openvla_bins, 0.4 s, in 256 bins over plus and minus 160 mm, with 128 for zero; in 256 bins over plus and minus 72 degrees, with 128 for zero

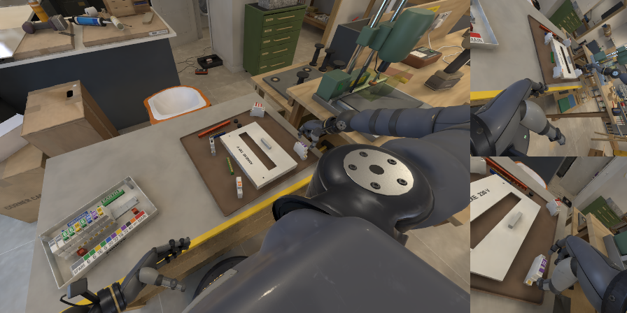R 313 -67 773, 0 61 79, -41 -73 56, 38, tips 15 10 124, 15 83 125, 7 43 74, -10 41 66, -21 39 60. L -133 271 448, 98 3 20, 16 46 -87, 96, tips 15 12 123, 21 -106 124, 4 -106 125, -13 -107 122, -28 -104 102. Base. Head -43 53. Camera 675, 0 -61 -80

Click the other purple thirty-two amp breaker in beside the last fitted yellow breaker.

128 139 144 128 128 128 76 128 133 128 128 122 128 128 128 128 128 128 128 128 128 128 128 128 128 128 128 128 255 128 128 128 128 128 128 128 128 128 128 128 128 128 128 128 128 128 128 128 128
